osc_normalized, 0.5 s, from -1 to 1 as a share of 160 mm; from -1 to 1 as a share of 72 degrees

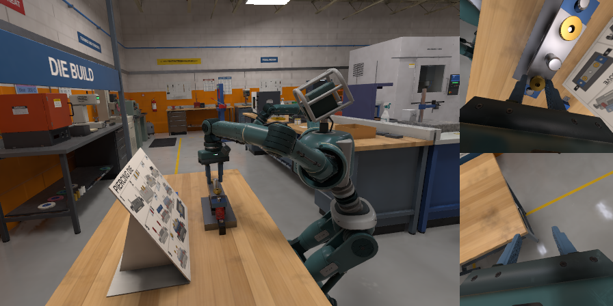R 441 -296 186, 63 11 -77, 18 -98 1, 62. L 448 314 120, 0 1 -100, 77 63 1, 37. Base. Camera 130 1196 445, 27 -94 -23, -96 -27 -4

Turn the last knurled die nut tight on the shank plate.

[0.000, 0.000, 0.000, 0.000, 0.000, 0.000, -0.13, 0.000, -0.002, 0.003, 0.000, 0.000, -0.091, 1.00, 0.000, 0.000, 0.000]
